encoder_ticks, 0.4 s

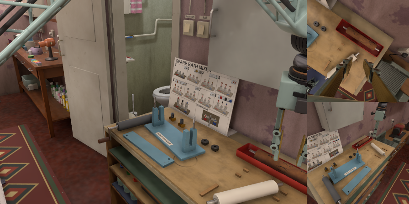R joints 27 45 84 6 47 -55, 846 -397 167, 9 4 -100, 40 -92 0, 46. Torso joints 164. Base. Camera 151 -632 591, 58 72 -38, 78 -62 0
2361,2564,3003,2112,2587,1427,46,164,0,0,2048

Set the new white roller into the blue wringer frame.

2345,2547,3069,2078,2548,1641,46,164,0,0,2048
